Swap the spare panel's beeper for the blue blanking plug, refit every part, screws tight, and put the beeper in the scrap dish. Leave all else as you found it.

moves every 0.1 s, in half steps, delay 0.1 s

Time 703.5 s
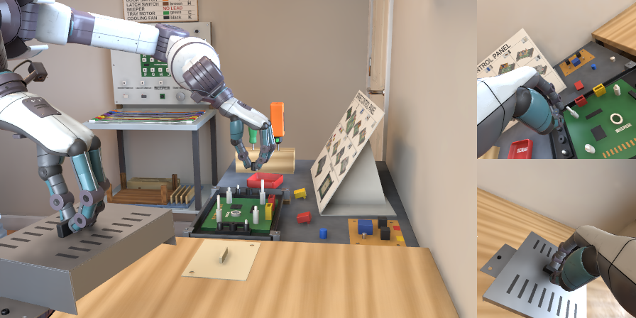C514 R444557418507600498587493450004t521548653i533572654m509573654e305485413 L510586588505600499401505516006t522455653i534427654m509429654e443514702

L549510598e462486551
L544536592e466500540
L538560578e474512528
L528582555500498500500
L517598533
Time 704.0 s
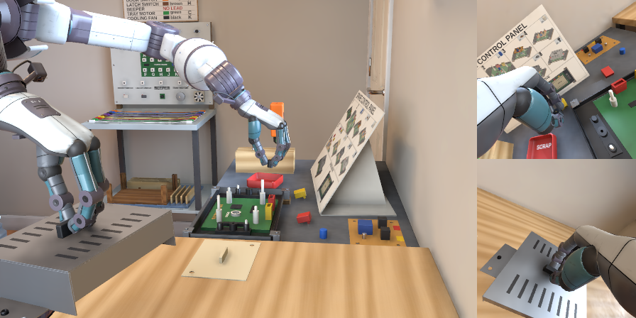C514 R444557418507600498587493450004t521548653i533572654m509573654e305485413 L522593612505600499401505516006t522455653i534427654m509429654e434513714

L509586513
L502568506
L500542500e501516492
L499524498e502506493
L500508500
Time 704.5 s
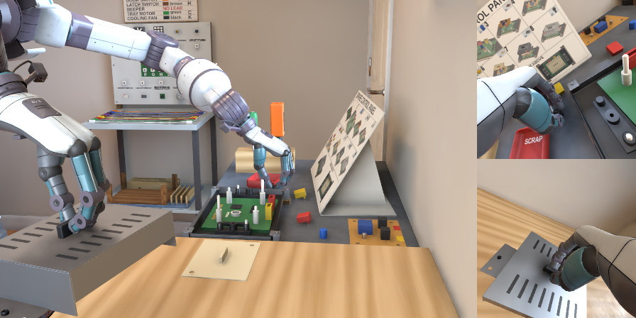C514 R444558417507600498587493450004t521548653i533572654m509573654e305485413 L524613617504600499401504516006t522455653i534427654m509429654e433521712

L497506500
hold
hold
Lt502493498i499505498m499503498
Lt501498499i500502499m500501499
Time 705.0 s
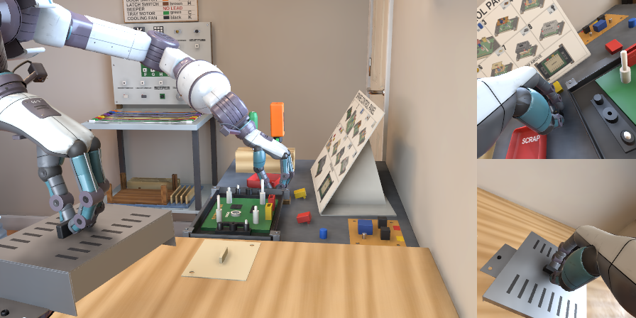C514 R444558418507600498587493450004t521548653i533572654m509573654e305485413 L524614617505600499401505516006t522455653i534427654m509429654e433521712

Lt500501500i500499500m500499500
hold
Li500499500m500498500
Lt500501500i500499500m500498500
Lt500503500i500497500m500496500
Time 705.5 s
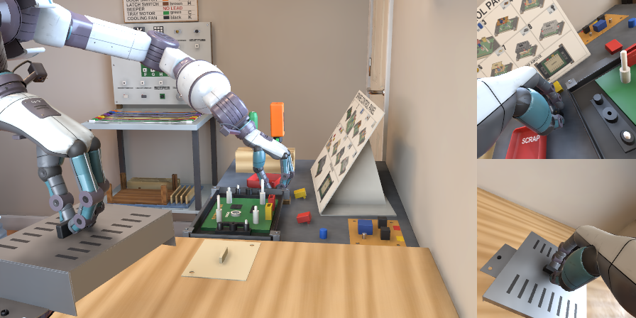C514 R444558417507600498587493450004t521548653i533572654m509573654e305485413 L524614617505600499401505516009t522457653i534426654m509428654e433521712

Lt500508500i499492500m500491501
Lt500509500i499491500m500489501
Li500494500m500493501
Li500498500
hold
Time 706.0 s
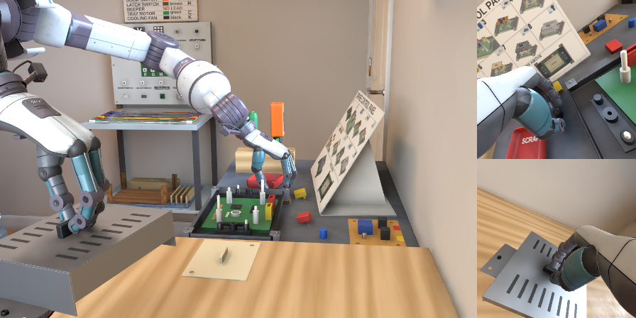C514 R444558417507600498587493450004t521548653i533572654m509573654e305485413 L524614617505600499401505516028t522465653i534417654m509417654e433521712

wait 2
L500496500
L500484500
L500470500
L500448500
L502430493
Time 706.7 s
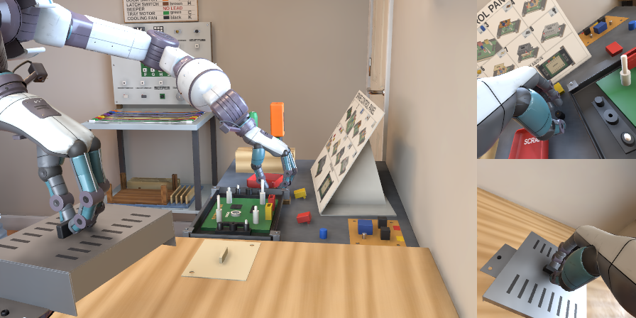C514 R444558417507600498587493450004t521548653i533572654m509573654e305485413 L524611617505600499401505516029t522466653i534417654m509417655e433520713

L506416474e515464496
L514418451e529466478
L522440424e546482453
L526468404e555500432
L530492393e558510417
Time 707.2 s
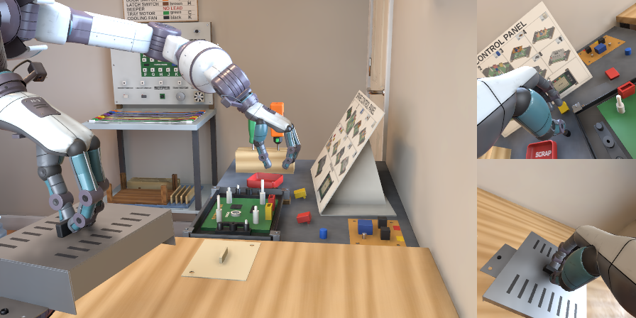C514 R444557418507600498587493450004t521548653i533572654m509573654e305485413 L526592608505600499401505515029t522466653i534417654m509417655e438513709

L533500393e556512411
L530508393e553516408
L529510395e547518407
L530506393e542516404
L533506393e538512400
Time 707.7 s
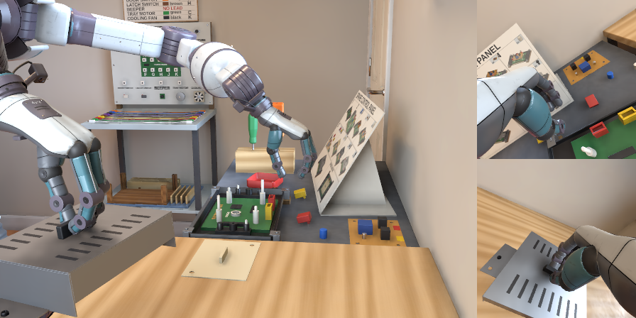C514 R444558418506600498587493450004t521548653i533572654m509573654e305485413 L534593580504600499401504516029t522466653i534417654m509417655e452517686

L530510393e534514398
L530510393e530514396
L530508393e526512394
L531510395e519512392
L528520406e511516399
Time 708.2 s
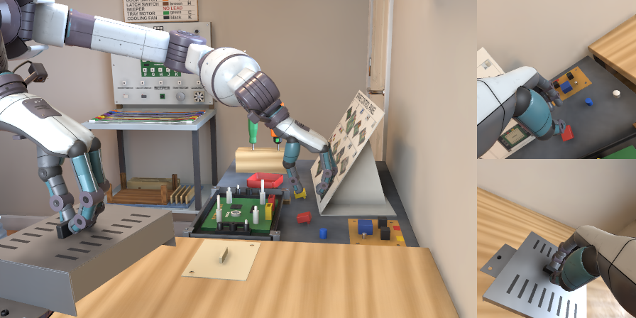C514 R444558417507600498587493450004t521548653i533572654m509573654e305485413 L542595553504600499401504516029t522466653i534417654m509417655e461520659

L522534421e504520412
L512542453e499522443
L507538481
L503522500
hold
